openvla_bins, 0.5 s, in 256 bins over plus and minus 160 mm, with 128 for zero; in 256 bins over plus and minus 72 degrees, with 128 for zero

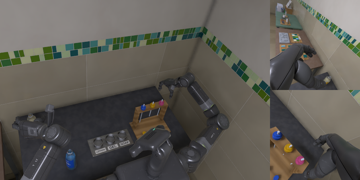R 200 17 1523, -13 69 72, -64 -61 46, 78, tips 15 -1 124, 24 90 126, 6 94 125, -10 40 66, -21 39 59. L -442 121 982, -33 -22 92, 94 -10 31, 83, tips 15 2 124, 24 -97 126, 6 -96 125, -10 -40 67, -21 -39 59. Base. Camera 1382, 13 -69 -71

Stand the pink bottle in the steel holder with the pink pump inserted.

126 135 136 131 110 110 135 128 135 128 128 122 128 129 118 128 128 128 128 128 128 128 109 162 203 129 142 141 212 128 127 128 128 128 128 128 130 128 128 128 127 128 129 128 128 128 128
